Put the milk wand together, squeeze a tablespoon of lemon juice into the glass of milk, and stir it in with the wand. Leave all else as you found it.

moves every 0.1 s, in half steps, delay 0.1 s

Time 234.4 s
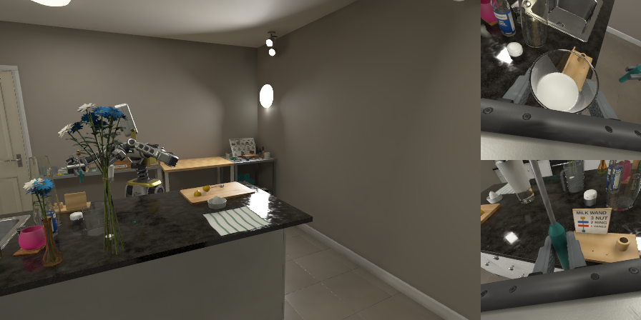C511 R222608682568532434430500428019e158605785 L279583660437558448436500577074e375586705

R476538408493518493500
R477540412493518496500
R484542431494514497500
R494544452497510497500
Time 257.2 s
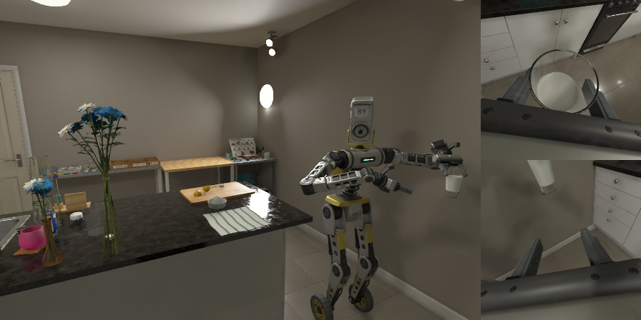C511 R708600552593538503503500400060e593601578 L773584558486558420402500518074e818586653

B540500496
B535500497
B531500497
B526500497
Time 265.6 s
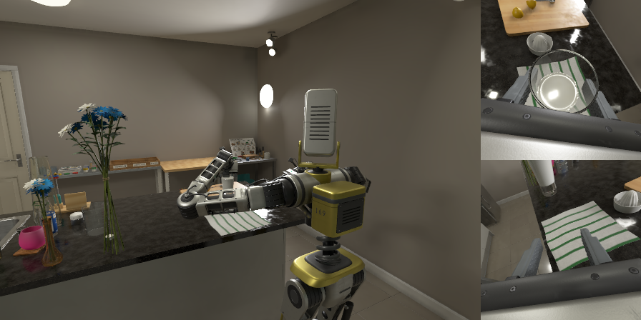C511 R548600594409537484483500599060e663601586 L484583580503558582600500496074e452586477

B501500469
L499498499 B501500477
R499498499 B500500485
L497498497
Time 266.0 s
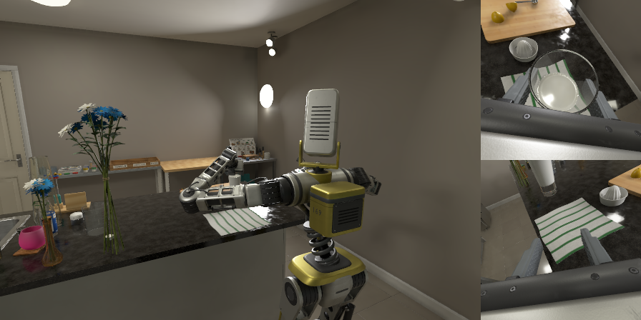C511 R557600597408537493492500600060e673601576 L493584589511558581599500487074e452586491

R499500499 L499496496
hold
hold
hold
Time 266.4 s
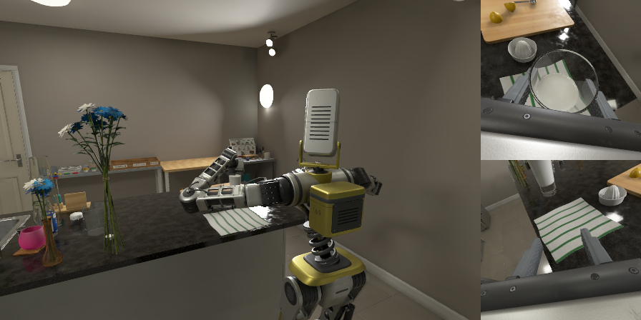C511 R557600597408537493492500600060e673601576 L492583588511558581599500487074e452586491

hold
L482500496500492500500
L460504495500482500500
L441506495500472500500
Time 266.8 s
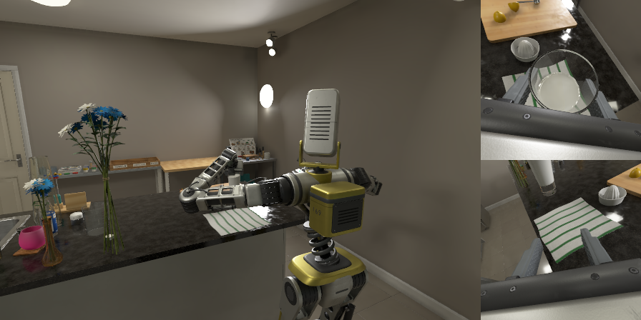C511 R557600597408537493492500600060e673601576 L490584588507558581600500491074e452586490

L426508492500466500500
L422510488500464500500
L424512486500464500500
L426514483500464500500
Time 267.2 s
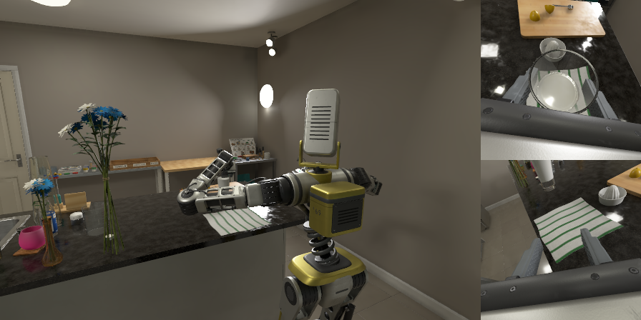C511 R557600597408537493492500600060e673601576 L472587586484558580598500520074e451585483

L428514479500464500500
L429516475500464500500
L431516471500464500500
L433518468500464500500
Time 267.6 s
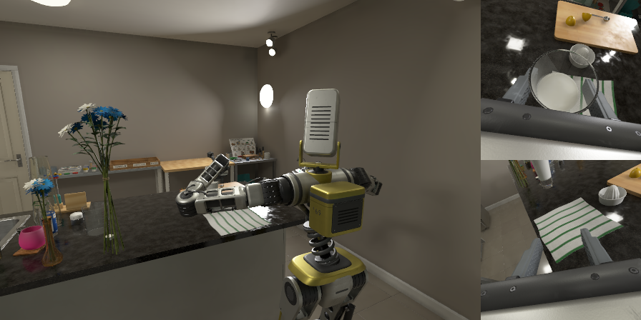C511 R557600597408537493492500600060e673601576 L456591580463558573589499546074e451585478

L436520465500464500500
L439520462500462500500
L442520459499464501500
L446520455499464501500
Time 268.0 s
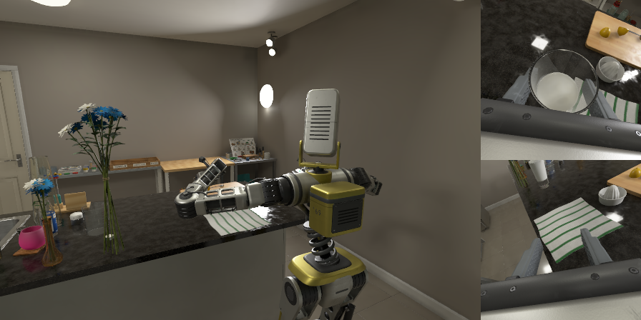C511 R557600597408537493492500600060e673601576 L444595573446558561575500566074e451585475

L449520452500464500500
L452520449500464500500
L454520446500464500500
L456520448500464500500
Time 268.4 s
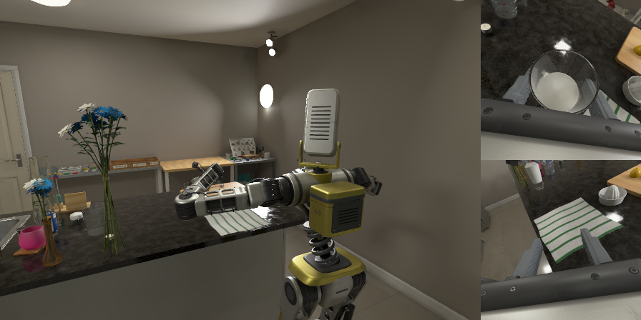C511 R557600597408537493492500600060e673601576 L432600563431558544554500584074e451584471

L456520448500464500500
L453518451500464500500
L452518452500464500500
L452518455500464500500
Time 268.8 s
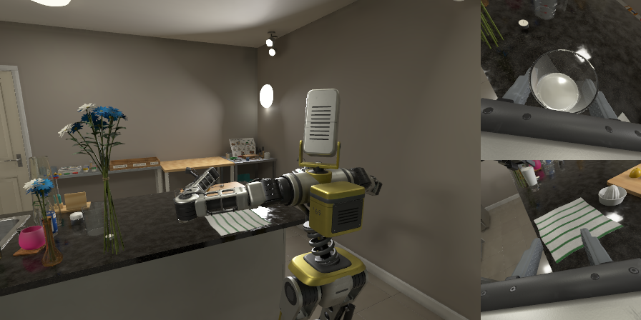C511 R557600597408537493492500600060e673601576 L422605551422558524529500596074e452584468

L452518455499464501500
L450516459499464501500e499502510
L449516461500464500500
L447514462501464501500
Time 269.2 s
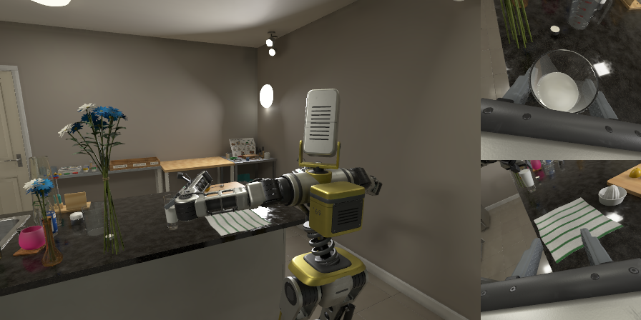C511 R557600597408537493492500600060e673601576 L410610542418557501501500600074e452585469

L452516463500464500500
L462512470500472500500
L474506480500482500500
L487502490500490500500
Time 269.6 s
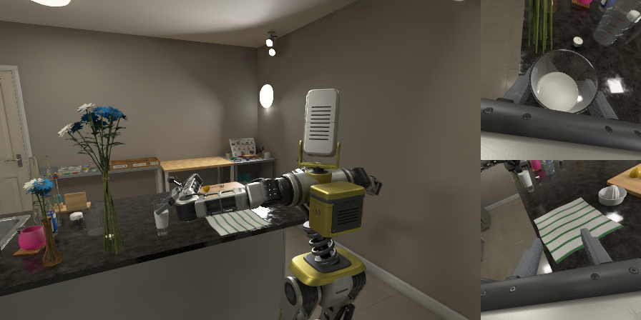C511 R557600597408538493492500600060e673601576 L400613534420557482478500597074e451587473

hold
hold
hold
L503496500
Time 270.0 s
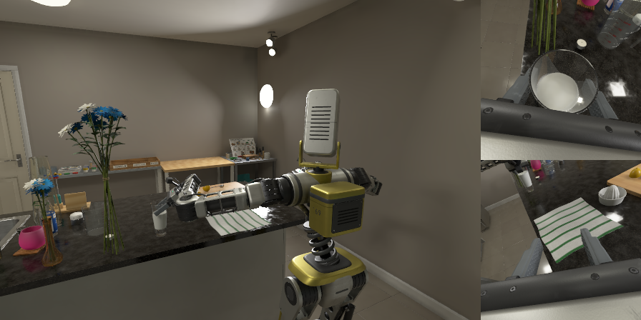C511 R557600597408537493492500600060e673601576 L399614534421558479475500597074e451588474

hold
L503494500
hold
hold
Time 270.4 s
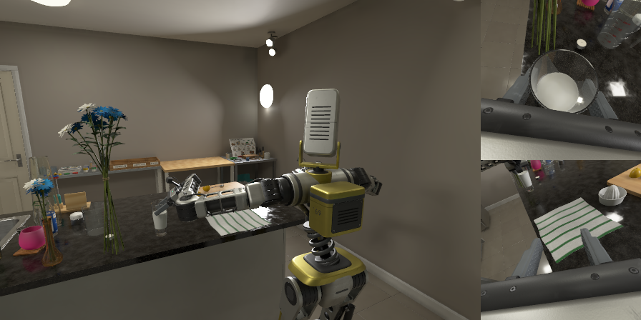C511 R557600597408537493492500600060e673601576 L400613534421558480475500597074e451587474

hold
L487500493
L469504486
L452508480
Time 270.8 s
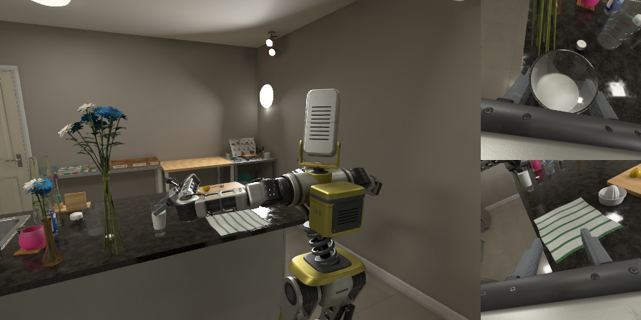C511 R557600597408537493492500600060e673601576 L397614533421557479475500597074e451587473

L442508479
L438508478
L438510478
L448518482
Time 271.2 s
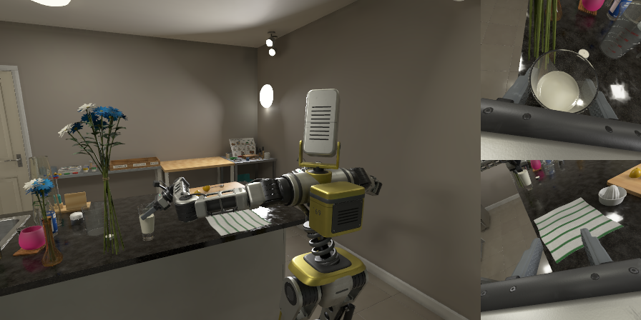C511 R557600597408537493492500600060e673601576 L384617528421558479475500597074e451587471

L462524487
L479524493
L489520497
L497514500
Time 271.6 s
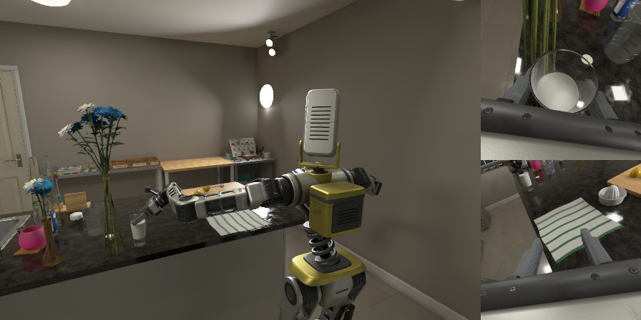C511 R557600597408538493492500600060e673601576 L377622525421558480475500597074e452588472

L501506499
L501500499
hold
hold
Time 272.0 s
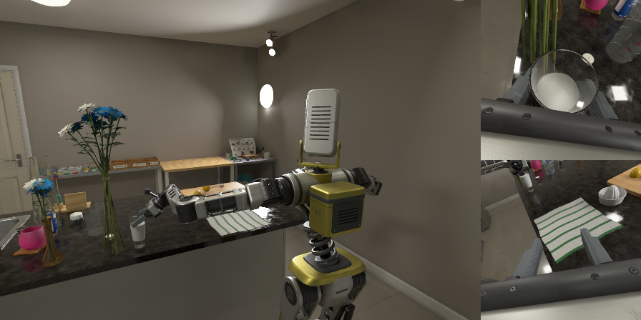C511 R557600597408537493492500600060e673601576 L376624525421558480475500597074e452588472

L501500501
L501502501
hold
hold
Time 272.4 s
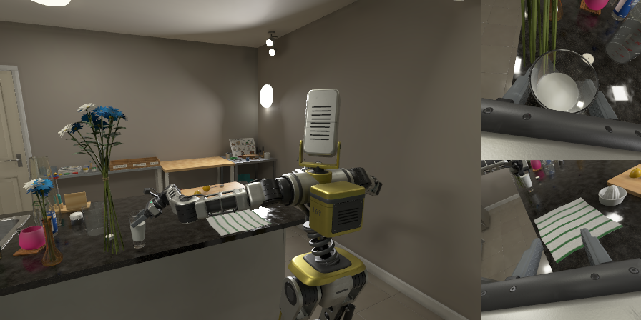C511 R557600597408537493492500600060e673601576 L376624525421557480475500597074e452588472

L500502500500500500522
L500500500
hold
L503496500
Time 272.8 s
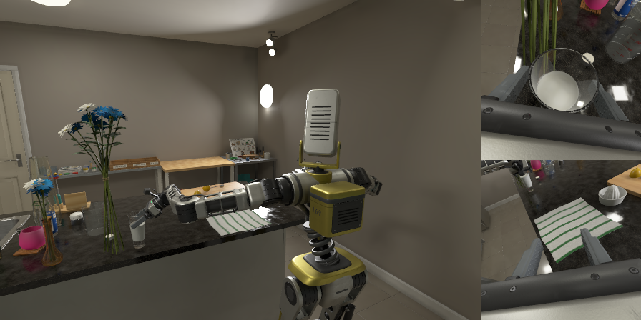C511 R557600597408537493492500600060e673601576 L376624525421557480475500597096e452589472

L513494501
L525492506
L537490508
L548486511
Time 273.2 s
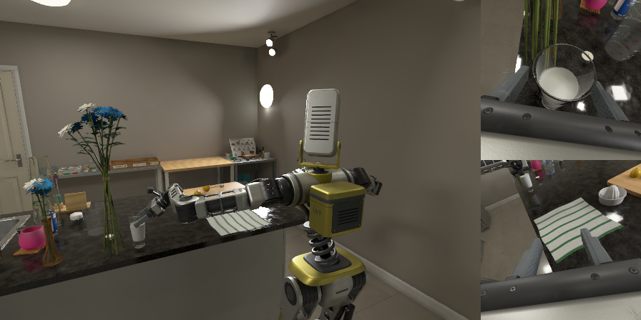C511 R557600597408537493492500600060e673601576 L380622526421557480475500597096e452588471

L561476515
L568466517
L572454518
L575444518
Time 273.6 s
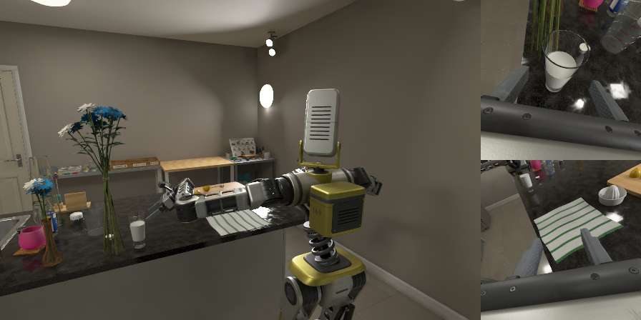C511 R557600597408537493492500600060e673601576 L394616530420557480475500597096e452587470

L572438518
L568438517
L554450514e497492523
L535464510e496472513
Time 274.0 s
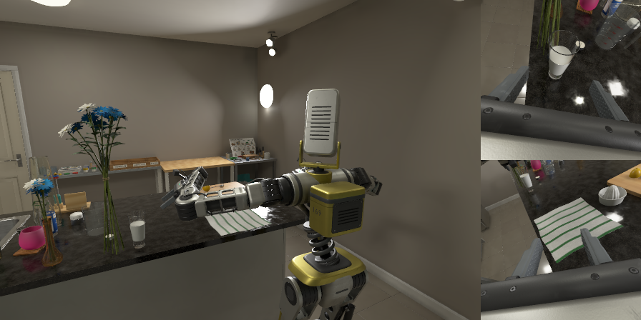C511 R557600597408537493492500600060e673601576 L409603534421557480475499597096e451586473

L517482506e497476506
L504494501500500500500e499490501
hold
L500500500
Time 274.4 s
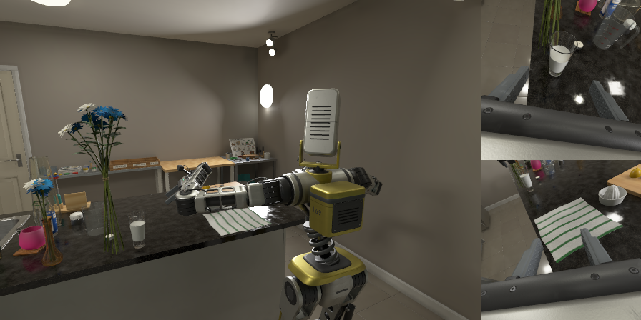C511 R557600597408537493492500600060e673601576 L413600534421557480475500597096e451582475

hold
hold
hold
L497502500
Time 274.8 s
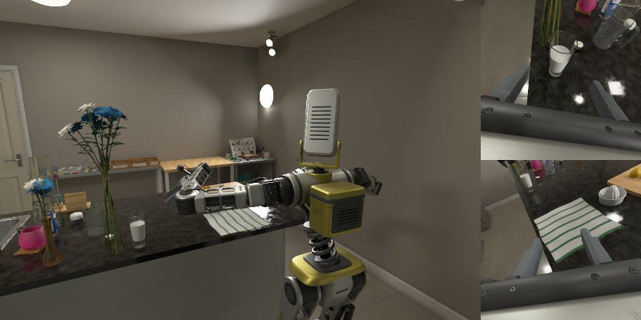C511 R557600597408537493492500600060e673601576 L413600534421557480475500597096e451582475

hold
hold
hold
hold
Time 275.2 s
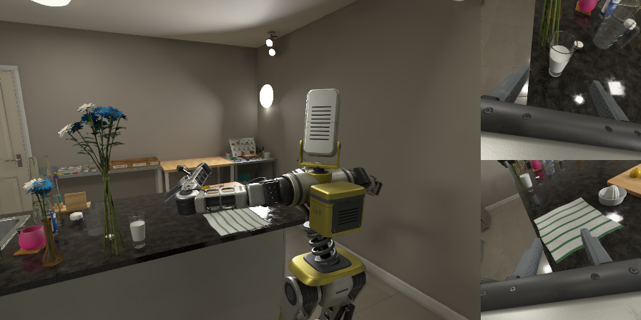C511 R557600597408537493492500600060e673601576 L412600534421557480475500597096e451582475

hold
hold
hold
hold
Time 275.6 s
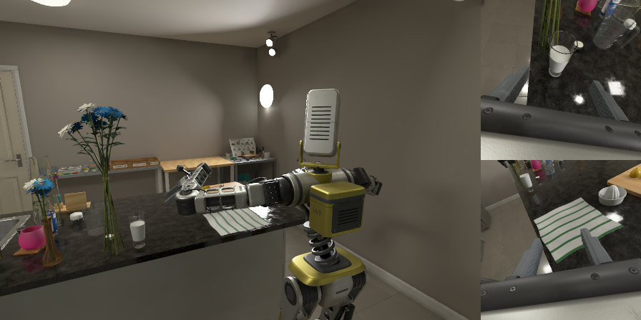C511 R557600597408537493492500600060e673601576 L412600534421557480475500597096e451582475

hold
hold
hold
hold
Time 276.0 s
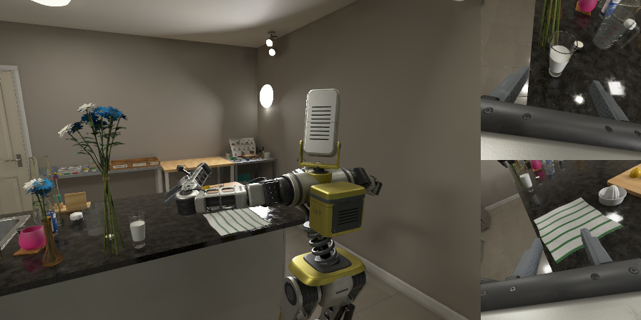C511 R557600597408537493492500600060e673601576 L412600534421557480475500597096e451582475

hold
hold
hold
hold
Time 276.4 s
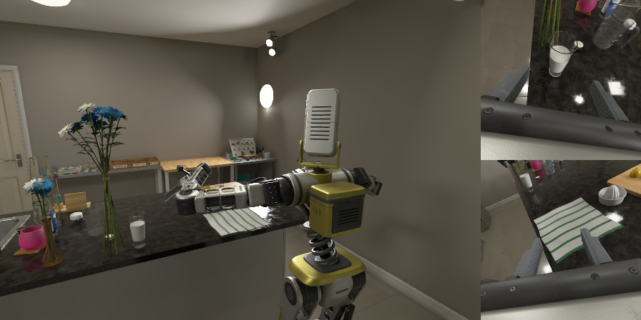C511 R557600597408537493492500600060e673601576 L412600534421557480475500597096e451582475

done
